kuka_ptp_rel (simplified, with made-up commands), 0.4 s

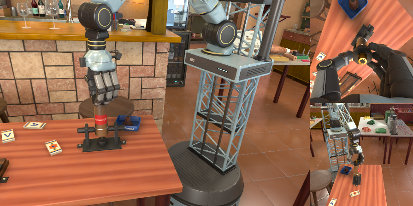R joints 13 39 23 97 -19 48 -79, 756 50 221, 0 1 -100, -14 99 1, 52, tips 0 -36 175, 30 27 176, 0 40 178, -30 29 177. Torso joints 554. Camera 1057 772 570, -55 -71 -43, -80 59 6

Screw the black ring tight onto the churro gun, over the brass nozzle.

PTP_REL {A1 -6.69, A2 -1.40, A3 -9.47, A4 0.37, A5 7.95, A6 -1.61, A7 32.72}
GRIP(37.5)
